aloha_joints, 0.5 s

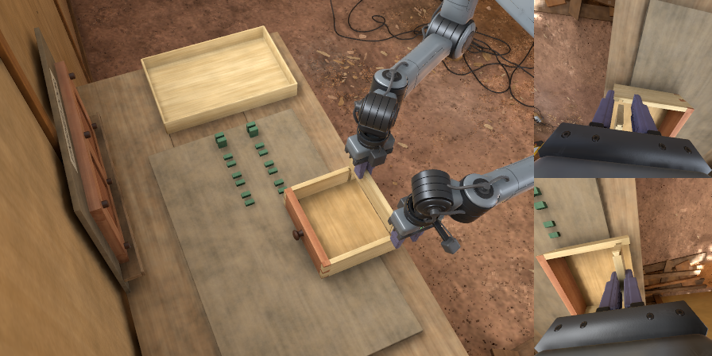R joints -2 -3 -27 103 -18 -103 -45, 365 -31 146, 1 1 -100, -100 1 -1, 11. L joints -10 -10 1 111 -29 -103 -65, 366 158 141, 0 -7 -100, 100 -1 0, 32. Torso joints 699. Base. Camera 839 526 1180, -21 -51 -84, -92 39 -1
[-0.173, -0.175, 0.010, 1.940, -0.499, -1.790, -1.133, 0.34, -0.035, -0.060, -0.471, 1.802, -0.312, -1.797, -0.788, 0.12, 0.699, 0.000, 0.000, 0.000]

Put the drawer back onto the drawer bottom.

[-0.170, -0.177, -0.055, 1.928, -0.486, -1.784, -1.072, 0.34, -0.035, -0.062, -0.470, 1.802, -0.312, -1.797, -0.790, 0.00, 0.699, 0.000, 0.000, 0.000]
